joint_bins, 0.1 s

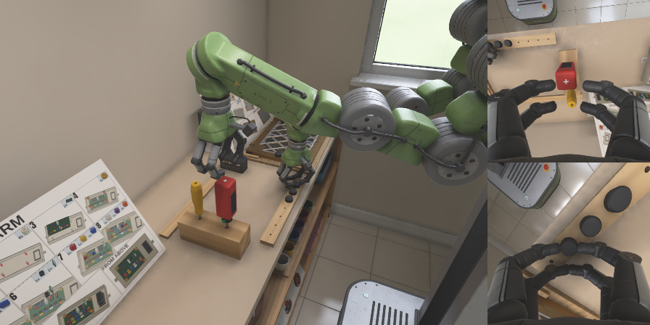R joints -26 -8 65 35 37 -113 18, 482 -3 15, 0 0 -100, 71 71 0, 20, tips 18 -17 131, 18 18 131, -18 6 130, -18 -6 130. L joints 14 17 79 20 111 159 -1, 568 323 265, 0 0 -100, 12 99 0, 36, tips 19 26 131, 18 -26 131, -18 -26 131, -18 26 131. Torso joints 792. Base. Camera 259 820 676, 37 -74 -56, -90 -44 -3

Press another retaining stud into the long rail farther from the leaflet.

128 126 132 128 130 124 130 9 128 128 128 128 128 128 128 128 128 128 128 128 128 128 128 128 128 128 128 73 128 128 128 128 128 128 128 128 128 128 128 128 128 128 128 128
